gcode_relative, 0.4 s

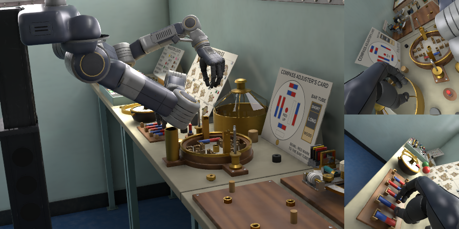R 390 238 52, -1 15 -99, -2 99 15, 16, tips 15 31 125, 24 62 125, 6 62 125, -10 40 66, -21 39 60. L 572 190 193, 0 0 -100, -34 94 0, 16, tips 15 -31 125, 24 -62 125, 6 -62 125, -10 -40 66, -22 -39 59. Base. Camera -67 -1553 588, 26 93 -26, 96 -28 -6

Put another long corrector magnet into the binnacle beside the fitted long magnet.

T1 G91 G1 X0.5 Y-2.1 Z-20.2
T2 G91 G1 X0.0 Y0.0 Z0.0 A0.0 B0.0 C0.0 S16.2
